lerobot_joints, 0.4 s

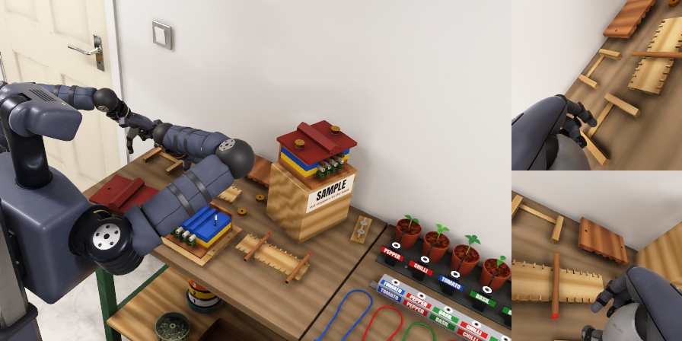R joints 116 23 -114 109 72 -81 111, 536 -78 102, 0 0 -100, 92 -40 0, 9, tips 15 30 124, 15 64 125, 7 44 74, -10 40 66, -21 39 59. L joints 95 52 -93 110 72 -59 38, 560 167 93, 0 0 -100, -90 43 0, 48, tips 15 -4 124, 15 -89 125, 7 -44 74, -10 -40 66, -21 -39 60. Torso joints 619. Base. Camera -501 -908 1153, 68 41 -61, 56 -83 7
{"right_j1.pos": 115.6, "right_j2.pos": 22.5, "right_j3.pos": -114.3, "right_j4.pos": 109.2, "right_j5.pos": 72.1, "right_j6.pos": -80.9, "right_j7.pos": 111.3, "right_grip.pos": 9, "right_thumb_x.pos": 14.9, "right_thumb_y.pos": 30.2, "right_thumb_z.pos": 124.1, "right_index_x.pos": 15.4, "right_index_y.pos": 64.0, "right_index_z.pos": 125.5, "right_middle_x.pos": 6.7, "right_middle_y.pos": 43.6, "right_middle_z.pos": 73.8, "right_ring_x.pos": -9.7, "right_ring_y.pos": 40.4, "right_ring_z.pos": 65.9, "right_little_x.pos": -21.1, "right_little_y.pos": 39.3, "right_little_z.pos": 59.4, "left_j1.pos": 95.1, "left_j2.pos": 52.5, "left_j3.pos": -93.0, "left_j4.pos": 109.6, "left_j5.pos": 71.7, "left_j6.pos": -58.8, "left_j7.pos": 37.6, "left_grip.pos": 49, "left_thumb_x.pos": 14.5, "left_thumb_y.pos": -3.9, "left_thumb_z.pos": 124.1, "left_index_x.pos": 15.0, "left_index_y.pos": -89.1, "left_index_z.pos": 125.5, "left_middle_x.pos": 6.6, "left_middle_y.pos": -43.6, "left_middle_z.pos": 74.5, "left_ring_x.pos": -10.1, "left_ring_y.pos": -40.3, "left_ring_z.pos": 65.9, "left_little_x.pos": -21.5, "left_little_y.pos": -39.1, "left_little_z.pos": 59.7, "t1.pos": 618.6, "forward.pos": 0.0, "left.pos": 0.0, "turn_left.pos": 0.0}

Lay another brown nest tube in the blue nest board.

{"right_j1.pos": 110.4, "right_j2.pos": 8.6, "right_j3.pos": -113.8, "right_j4.pos": 88.5, "right_j5.pos": 85.0, "right_j6.pos": -97.1, "right_j7.pos": 134.9, "right_grip.pos": 9, "right_thumb_x.pos": 15.1, "right_thumb_y.pos": 30.0, "right_thumb_z.pos": 124.1, "right_index_x.pos": 15.3, "right_index_y.pos": 63.8, "right_index_z.pos": 124.7, "right_middle_x.pos": 6.6, "right_middle_y.pos": 43.6, "right_middle_z.pos": 73.6, "right_ring_x.pos": -9.7, "right_ring_y.pos": 40.3, "right_ring_z.pos": 65.6, "right_little_x.pos": -21.0, "right_little_y.pos": 39.5, "right_little_z.pos": 59.8, "left_j1.pos": 95.0, "left_j2.pos": 52.5, "left_j3.pos": -93.1, "left_j4.pos": 109.6, "left_j5.pos": 71.7, "left_j6.pos": -58.7, "left_j7.pos": 37.6, "left_grip.pos": 49, "left_thumb_x.pos": 14.6, "left_thumb_y.pos": -3.8, "left_thumb_z.pos": 124.2, "left_index_x.pos": 15.0, "left_index_y.pos": -89.4, "left_index_z.pos": 124.7, "left_middle_x.pos": 6.6, "left_middle_y.pos": -43.7, "left_middle_z.pos": 74.6, "left_ring_x.pos": -10.1, "left_ring_y.pos": -40.2, "left_ring_z.pos": 65.9, "left_little_x.pos": -21.2, "left_little_y.pos": -39.2, "left_little_z.pos": 59.7, "t1.pos": 619.0, "forward.pos": 0.0, "left.pos": 0.0, "turn_left.pos": 0.0}
